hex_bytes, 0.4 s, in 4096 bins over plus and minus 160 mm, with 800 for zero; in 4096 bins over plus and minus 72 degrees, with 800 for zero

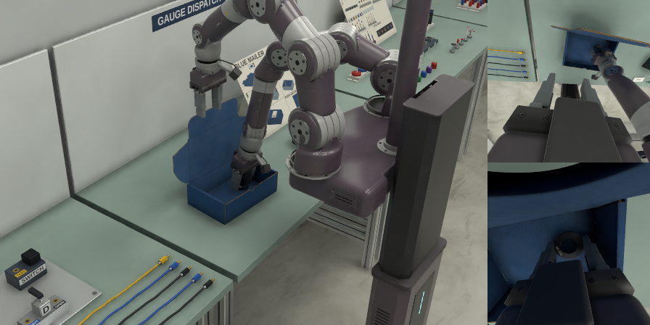R 11 1152 1732, -17 98 15, 66 0 75, 54. L -84 808 1585, 0 100 5, 67 -4 74, 52. Base. Camera 1174, 1 53 85, 100 -2 0

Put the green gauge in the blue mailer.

7FB7FE8168008008004C9800800800800800800730800800800
